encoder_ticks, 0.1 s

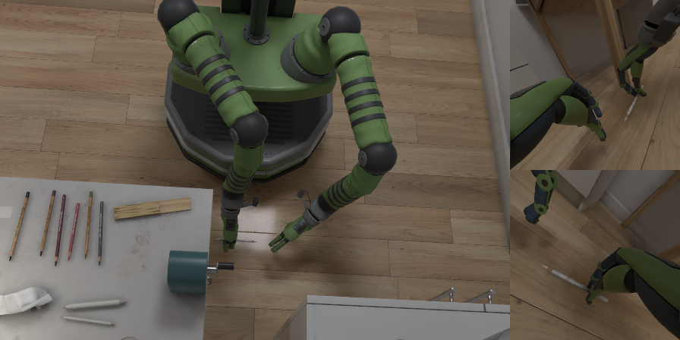R joints -32 102 -23 94 33 -37 1, 527 -51 65, -1 -12 -99, 100 0 -1, 5, tips 15 33 146, 23 53 144, 6 54 144. L joints 17 88 -10 95 -58 -54 -1, 542 127 108, 14 -38 -92, -75 57 -35, 25, tips 15 -21 147, 23 -61 144, 6 -61 144. Torso joints 77. Camera 1112 -75 2015, -40 5 -91, -3 100 7
1681,3207,1791,3112,2423,1627,2060,5,15,33,146,23,53,144,6,54,144,2245,3047,1934,3128,1390,1428,2039,25,15,-21,147,23,-61,144,6,-61,144,77

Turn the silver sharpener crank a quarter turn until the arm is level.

1667,3139,1803,3222,2372,1535,2119,0,16,40,146,22,49,142,6,50,142,2250,2985,1947,3239,1534,1372,1929,29,15,-19,147,23,-63,144,6,-63,144,78
